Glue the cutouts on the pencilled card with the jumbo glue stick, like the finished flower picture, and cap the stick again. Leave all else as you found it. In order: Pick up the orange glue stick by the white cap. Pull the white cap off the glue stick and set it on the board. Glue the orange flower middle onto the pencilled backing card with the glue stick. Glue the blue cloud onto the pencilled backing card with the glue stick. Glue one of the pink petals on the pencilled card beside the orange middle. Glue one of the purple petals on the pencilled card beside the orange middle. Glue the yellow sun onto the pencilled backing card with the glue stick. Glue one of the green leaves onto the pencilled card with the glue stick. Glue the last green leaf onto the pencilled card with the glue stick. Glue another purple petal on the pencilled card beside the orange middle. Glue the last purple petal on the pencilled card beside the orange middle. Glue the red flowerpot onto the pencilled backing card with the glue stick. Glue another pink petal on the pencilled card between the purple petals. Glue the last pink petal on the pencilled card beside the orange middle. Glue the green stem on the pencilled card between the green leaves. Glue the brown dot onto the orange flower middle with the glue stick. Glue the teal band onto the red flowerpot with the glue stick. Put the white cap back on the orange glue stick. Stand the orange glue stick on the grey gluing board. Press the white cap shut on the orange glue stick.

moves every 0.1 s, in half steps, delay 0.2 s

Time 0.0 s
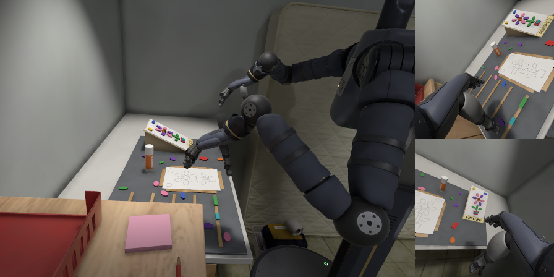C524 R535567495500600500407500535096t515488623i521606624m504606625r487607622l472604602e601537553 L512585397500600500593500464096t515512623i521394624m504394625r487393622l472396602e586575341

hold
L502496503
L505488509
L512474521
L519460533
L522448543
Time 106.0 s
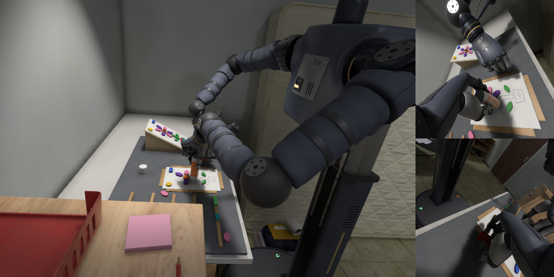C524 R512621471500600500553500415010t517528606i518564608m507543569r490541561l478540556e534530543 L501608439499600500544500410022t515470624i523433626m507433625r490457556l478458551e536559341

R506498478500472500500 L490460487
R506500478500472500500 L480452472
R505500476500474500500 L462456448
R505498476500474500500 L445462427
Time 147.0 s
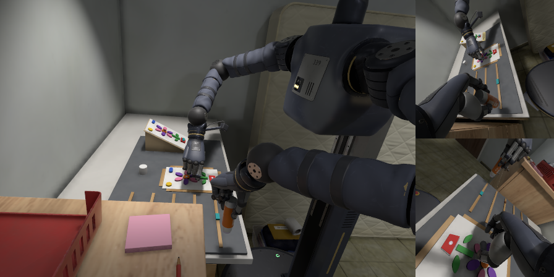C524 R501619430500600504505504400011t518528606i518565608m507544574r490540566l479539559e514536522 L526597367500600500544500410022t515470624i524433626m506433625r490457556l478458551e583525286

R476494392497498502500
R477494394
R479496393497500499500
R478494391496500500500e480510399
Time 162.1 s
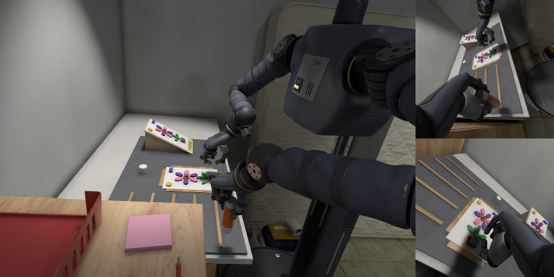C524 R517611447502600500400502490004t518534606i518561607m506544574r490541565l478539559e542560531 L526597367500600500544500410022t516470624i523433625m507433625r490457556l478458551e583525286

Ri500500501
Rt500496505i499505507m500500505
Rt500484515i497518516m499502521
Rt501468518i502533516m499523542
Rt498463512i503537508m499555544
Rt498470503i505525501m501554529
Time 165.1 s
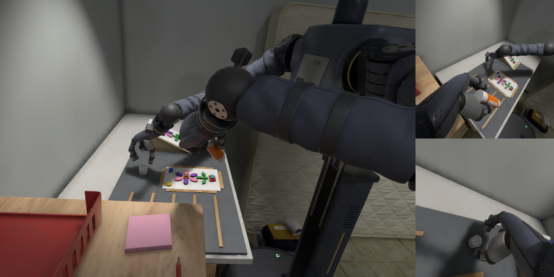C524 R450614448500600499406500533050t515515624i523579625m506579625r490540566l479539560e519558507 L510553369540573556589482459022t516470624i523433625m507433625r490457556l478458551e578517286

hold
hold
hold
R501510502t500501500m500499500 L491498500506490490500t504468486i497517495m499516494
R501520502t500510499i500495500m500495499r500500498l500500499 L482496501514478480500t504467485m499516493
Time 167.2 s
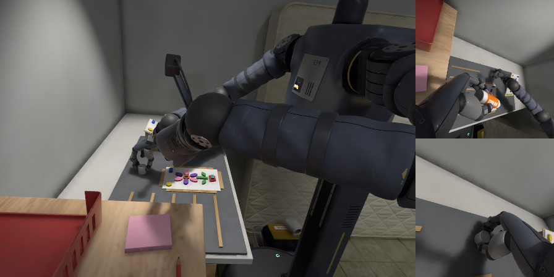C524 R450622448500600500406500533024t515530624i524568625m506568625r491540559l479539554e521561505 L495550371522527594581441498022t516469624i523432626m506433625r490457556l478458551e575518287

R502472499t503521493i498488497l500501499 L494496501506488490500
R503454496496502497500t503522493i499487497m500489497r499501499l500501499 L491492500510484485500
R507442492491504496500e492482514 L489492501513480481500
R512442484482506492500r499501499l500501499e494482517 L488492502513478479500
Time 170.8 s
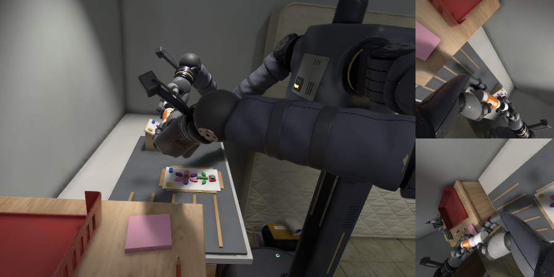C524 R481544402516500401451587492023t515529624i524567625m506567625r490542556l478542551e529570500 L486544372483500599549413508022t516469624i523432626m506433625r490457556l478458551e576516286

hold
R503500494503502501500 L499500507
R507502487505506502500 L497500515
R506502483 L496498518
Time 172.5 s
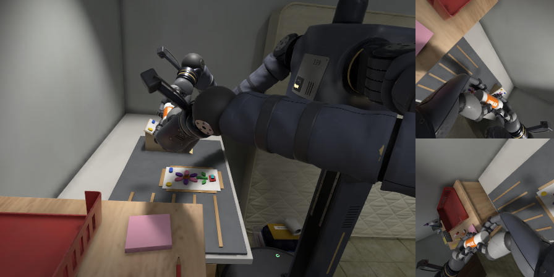C524 R482544396514503401450587495023t516529624i523568625m506567625r490543556l478542551e527571496 L485544378483500599549413508022t515469624i523433625m506432625r490457556l478458551e572517287

R505498484t500497500i500503500m500503500 L499500503
R504500479i500503500m500503500
R503500477
R502500478
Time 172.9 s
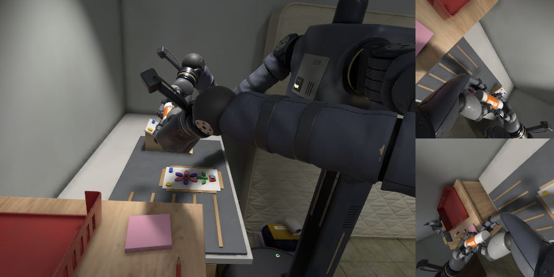C524 R483544395514503401450587495028t515527624i524570625m507570625r490543556l478542551e527571494 L485544378484500599549413508022t515469624i523433626m506433625r490457556l478458551e572517287

R503500480t500497500i500499500m500499500r500498503l500498504
R505500484m500499500r500497504l500499503
R502500487t500502500i500496500m500497500r500498510l501498508
R502500492t500504500i499499500m499499500r500499507
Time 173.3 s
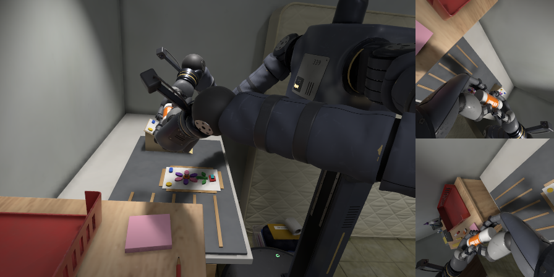C524 R483544389514503401450587495032t515524624i524571625m507571625r490542558l478540553e526571490 L485544378483500599549413508022t515469624i523433626m506433625r490457556l478458551e572517288

Rt501515497i499494499m499495499r500500503l501499503
R502498499t502525492i498489497m499489496r500500497l500500498
Rt503530487i498484495m500485494r500500497l501500497
R500500500t503527488r500500497
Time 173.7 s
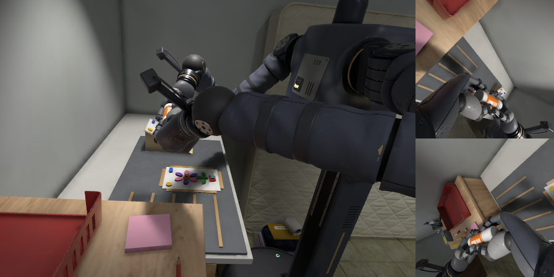C524 R484545388514503401450587496026t516528624i524569625m506569625r490540565l479539559e526571489 L485544378483500599549413508022t515469624i523433626m506433625r490457556l478458551e572517287

Rt503527489i498483495m500485494r500500497l501501498
Rt502525491i498484496m499485495l500500498
Rt502522492i498486496m499487496r500500497l500500498
Rr500501497l500500498
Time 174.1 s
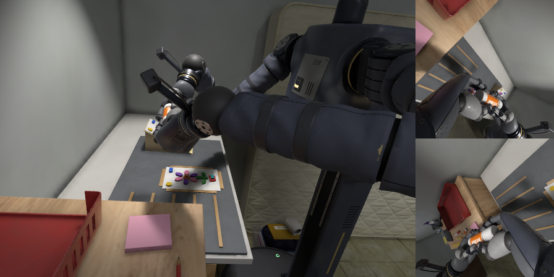C524 R484544388514503401450587495022t516531623i524568625m506568624r490540561l479539556e526571489 L485544378483500599549413508022t515469624i523433626m506433625r490457556l478458551e572517287

Rt503528488i498485495m500486494l500501498
Rt503529488i498484495m500485494l500501498 Lt503475490i499513496m500513495
Rt503531487i498482495m500483494r499501498 L501500497t501491498i500505499m500505499
Rl500501499 Lt500501500i500499500m500499500
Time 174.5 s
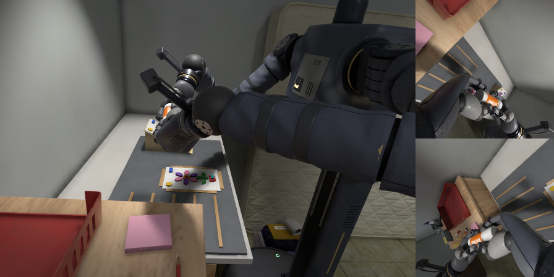C524 R484544388514503401450587495022t516531623i524568625m506567625r490541558l479540553e526571489 L485544378483500599549413508022t515469624i523433626m506433625r490457556l478458551e572517287

Rr499501499 Lt500502500i499498500m500498500
Rt503532487m499483493r500502499l500501499 L501500497t500502500i499496500m500497500
L502500495t500503500i499496500m500496500
L501500490t500514500i500489500m500488500r500502504l500502504
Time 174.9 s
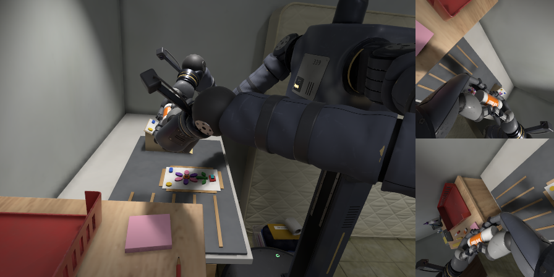C524 R484545387514503401450587495022t516531623i524567625m506567625r490542556l478541551e526571489 L485544377483500599549413508027t515472624i523431626m506431625r490457556l478458551e572517287

L504500482t500521500i501482500m500481500l500501503
R501500502 L507500471t500520500r500502507l501502506
R500498512 L508500457t500512500m500492500r500500504
R497498523 L511500446r500500504l500500503
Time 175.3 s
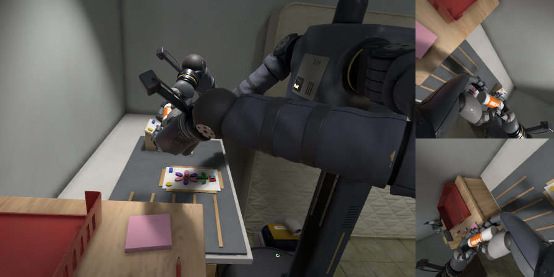C524 R484545388514503401450587495021t515531624i524567625m505567625r490543556l478542551e526571489 L485544374483500599549413508058t515488625i523416626m506415626r490459559l478460554e574517287

R494502533503500501500 L511500441r500500502l500500502
R490508540506498503500 L510500440r500500502
R486518540514492508500 L511500441r500500502
R481528540522488515500 L509500447l501500501
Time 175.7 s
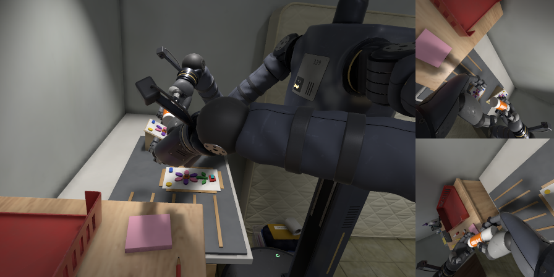C524 R483545393514504401450586497021t515531624i524567625m505567625r490543556l478542551e526571492 L488544362483500599549413508070t515496624i524411626m506411625r490459564l478461558e581516285

R480532541527486519500 L507500459r500501501
R480534541530486520500 L504500475
R480536541529486518500 L502500487
R480534541529486518500
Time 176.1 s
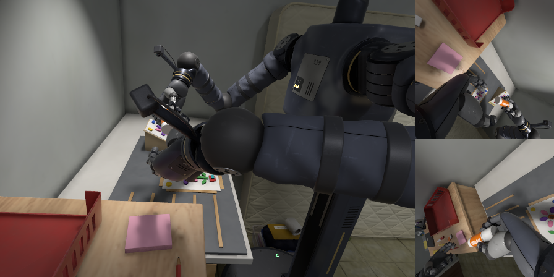C524 R479552402521523405440580506021t515531624i524567625m505567625r490543556l478542551e524567500 L489545351483500599549413508070t515496625i524411626m506411625r490459566l479461559e587515284

R481534540529486518500
R481536540530486520500
R481536540530486520500
R481534540529486518500
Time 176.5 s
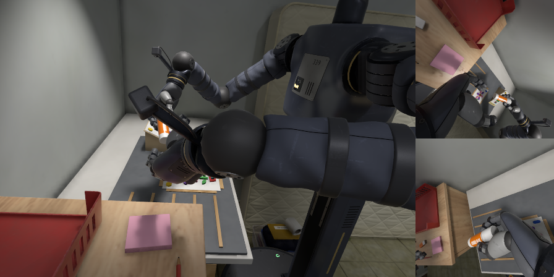C524 R475561412526547416428568515021t515531624i524567625m505567625r490543556l478542551e522561506 L489545350483500599549413508070t515496625i524411626m506411625r490460566l479461559e588515284

R480536539529486518500
R482536538529486518500
R482536538530486520500
R482536538530486520500
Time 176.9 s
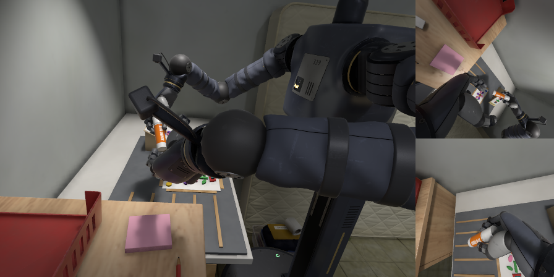C524 R470570421526568431417552520021t515531624i524567625m505567625r490543556l478542551e520557511 L489545350483500599549413508070t515496625i524411626m506411625r490460566l479461559e588515284

R483536539529486518500
R483536539527486519500i497482494
R482536538527486519500
R484538537529486518500e501488518
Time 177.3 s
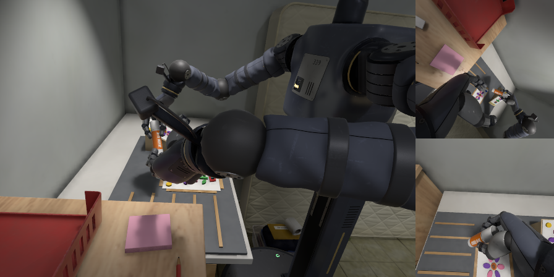C524 R466580432521586454408533520021t515531624i524567625m505567625r490543556l478542551e521554515 L489545350483500599549413508070t515496625i524411626m506411625r490460566l479461559e588515284

R485538538530486520500
R483538539530486520500
R485538538529486518500
R485540538529488518500
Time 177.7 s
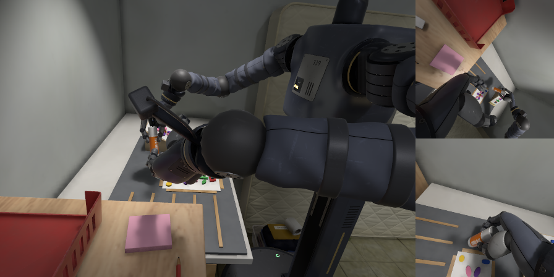C524 R462588440512596473403517515022t515531624i524567625m505567625r490543556l478542551e521552518 L489545350483500599549413508070t515496625i524411626m506411625r490460566l479461559e588515284

R486540536527486519500
R485542531526486518500
R490546524519492513500
R494550515508496507500
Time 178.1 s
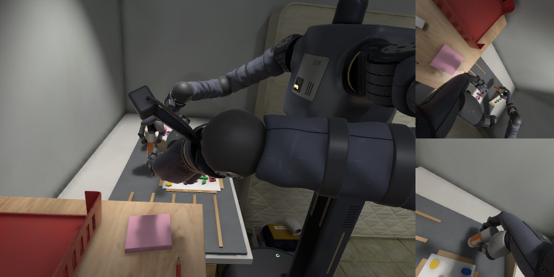C524 R458598450499600498400499505022t515531624i524567625m505567625r490543556l478542551e523552521 L489545351483500599549413508070t515496625i524411626m506411625r490460566l479461559e588515284

R498548505
R500538500
R502526499e501504497
R500516500 Le497490499
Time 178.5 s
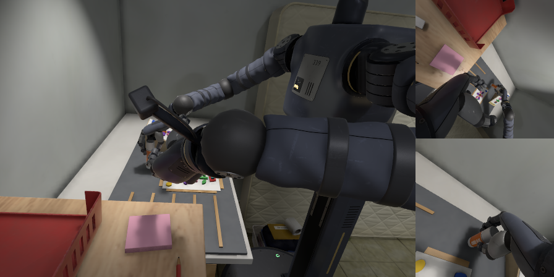C524 R457608452496600502400496503022t515531624i524567625m505567625r490543556l478542551e526555520 L489545351483500599549413508070t515496625i524411626m506411625r490460566l479461559e588515284

hold
R500502500
hold
hold
